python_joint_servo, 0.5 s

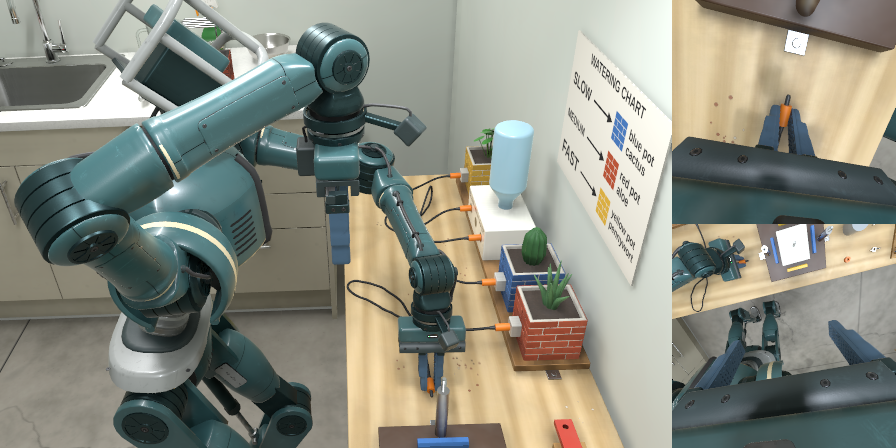R joints 6 140 28 100 -32 105 -151, 296 -293 1301, 0 0 -100, 0 -100 0, 110. L joints 80 -6 -97 70 86 -69 -16, 437 -153 864, 0 -23 -97, -100 2 0, 12. Torso joints 394. Base. Camera 308 -950 1744, -2 83 -56, 100 0 -4
right.servo_j([0.108, 2.442, 0.494, 1.739, -0.561, 1.838, -2.637])
right.gripper.move(0.110)
left.servo_j([1.397, -0.100, -1.686, 1.219, 1.503, -1.197, -0.272])
left.gripper.move(0.012)
torso.move(0.394)
base.move(0.000, 0.000, 0.000)

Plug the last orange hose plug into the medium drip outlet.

right.servo_j([0.107, 2.443, 0.494, 1.738, -0.561, 1.838, -2.637])
left.servo_j([1.451, -0.051, -1.650, 1.300, 1.507, -1.239, -0.146])
left.gripper.move(0.000)
